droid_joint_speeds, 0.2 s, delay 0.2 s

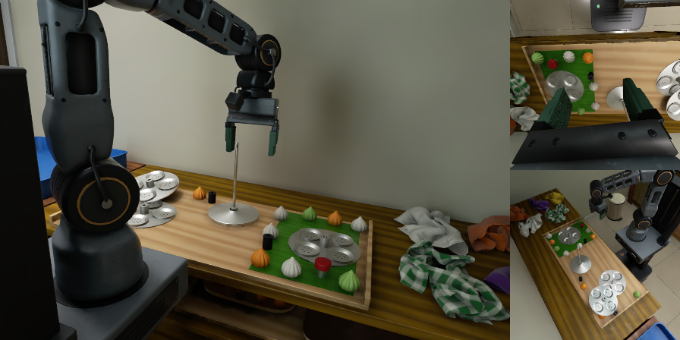R joints 32 -8 119 -4 73 -40, 314 -175 296, -9 -3 -100, -16 99 -1, 78. Torso joints 508. Base. Camera -344 -404 466, 91 30 -30, 33 -94 7

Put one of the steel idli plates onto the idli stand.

[-0.79, 0.29, -0.03, -0.25, -0.01, 0.28, 0.56, 0.000, 0.000, 0.000, 0.00]
